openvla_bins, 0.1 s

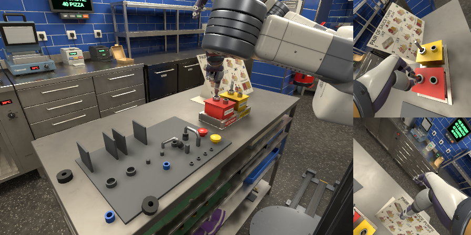R 136 -467 870, 0 89 45, -86 -23 46, 96, tips 15 -12 123, 21 106 124, 4 106 125, -13 107 122, -28 104 102. L 177 -124 834, -1 88 47, -26 46 -85, 2, tips 15 -34 124, 16 -59 126, 7 -45 63, -10 -43 56, -22 -42 51. Base. Camera 421, 0 -89 -45

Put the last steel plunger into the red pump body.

128 128 128 128 128 128 255 128 128 128 128 128 128 128 128 128 128 128 128 128 128 128 128 128 128 128 128 128 29 128 130 128 128 125 128 128 128 130 128 129 130 128 128 130 128 128 128
